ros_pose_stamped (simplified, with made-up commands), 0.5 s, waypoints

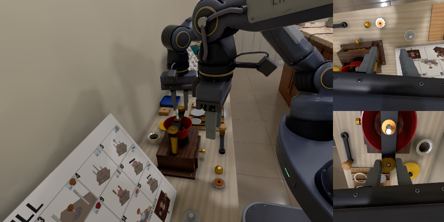R 517 -22 975, 0 -1 -100, 99 11 0, 26. L 400 169 1032, 0 0 -100, 20 98 0, 42. Base. Camera 394 531 1285, 26 -83 -50, -96 -25 -9
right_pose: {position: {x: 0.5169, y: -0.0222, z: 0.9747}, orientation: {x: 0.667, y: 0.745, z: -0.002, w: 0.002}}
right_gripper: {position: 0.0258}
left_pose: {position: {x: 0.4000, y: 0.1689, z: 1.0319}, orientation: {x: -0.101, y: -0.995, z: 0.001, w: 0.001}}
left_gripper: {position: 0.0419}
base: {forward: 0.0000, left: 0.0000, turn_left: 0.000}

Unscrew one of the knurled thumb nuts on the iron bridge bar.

right_pose: {position: {x: 0.5156, y: -0.0210, z: 0.9751}, orientation: {x: 0.165, y: 0.986, z: -0.001, w: -0.001}}
right_gripper: {position: 0.0175}
left_pose: {position: {x: 0.4000, y: 0.1690, z: 1.0320}, orientation: {x: -0.101, y: -0.995, z: 0.001, w: 0.001}}
base: {forward: 0.0002, left: 0.0001, turn_left: 0.000}
